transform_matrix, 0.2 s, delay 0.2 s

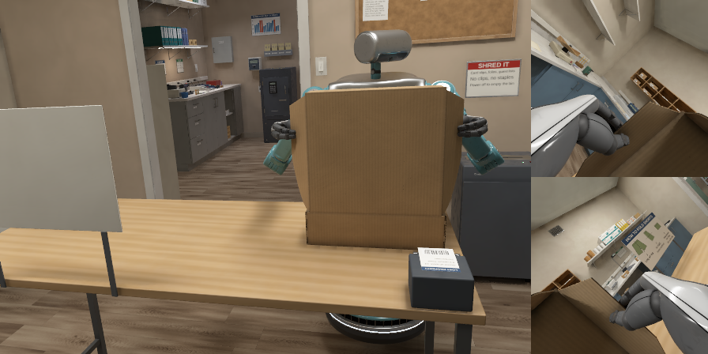R 685 -213 317, 82 58 0, 58 -82 0, 0, tips 14 42 124, 16 54 125, 5 54 125. L 684 214 316, 82 -57 0, -57 -82 0, 0, tips 14 -42 123, 20 -54 125, 4 -55 124. Base. Camera 1906 21 536, -93 -25 -27, -24 97 -7
right matrix: -0.003 0.579 0.815 0.685 -0.002 -0.815 0.579 -0.213 1.000 0.000 0.003 0.317; gripper: 0.000; thumb: 0.014 0.042 0.124; index: 0.016 0.054 0.125; middle: 0.005 0.054 0.125
left matrix: 0.000 -0.572 0.820 0.684 0.002 -0.820 -0.572 0.214 1.000 0.002 0.001 0.316; gripper: 0.000; thumb: 0.014 -0.042 0.123; index: 0.020 -0.054 0.125; middle: 0.004 -0.055 0.124
base: 0.000 0.000 0.000

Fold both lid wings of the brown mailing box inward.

right matrix: -0.002 0.543 0.840 0.680 -0.001 -0.840 0.543 -0.207 1.000 0.001 0.003 0.317; thumb: 0.019 0.070 0.110; index: 0.019 0.038 0.117; middle: 0.005 0.044 0.120
left matrix: 0.000 -0.540 0.842 0.681 0.002 -0.842 -0.540 0.207 1.000 0.001 0.001 0.315; thumb: 0.018 -0.067 0.111; index: 0.019 -0.035 0.116; middle: 0.005 -0.048 0.121
